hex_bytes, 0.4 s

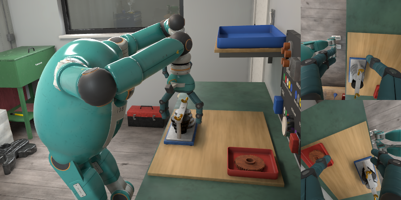R 79 386 899, 0 100 1, -86 -1 51, 99, tips 0 -59 145, 12 57 146, -12 57 147. L 101 368 1350, -2 100 1, 97 2 -23, 75, tips 0 47 145, 12 -46 147, -12 -46 147. Base. Camera 573, -2 34 94, 100 6 0

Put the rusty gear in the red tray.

8038187FA8008097FE362800800800800800800800800800800800800800800800673800800800800800800800800800800800800
